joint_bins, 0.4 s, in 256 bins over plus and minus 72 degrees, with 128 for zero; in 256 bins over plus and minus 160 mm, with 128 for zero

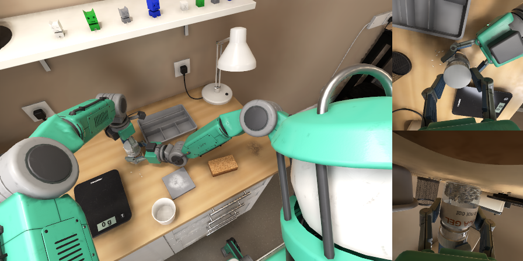R joints 94 -12 36 68 144 -34 -14, 647 173 948, 61 75 -25, -78 63 0, 61. L joints 115 5 32 64 -36 -61 145, 641 169 1001, 0 0 -100, -91 -41 0, 52. Torso joints 382. Base. Camera 128 138 1655, 55 -28 -79, -45 -89 0

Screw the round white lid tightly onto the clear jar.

128 128 128 128 128 128 128 88 127 128 128 128 128 129 128 65 128 128 128 128
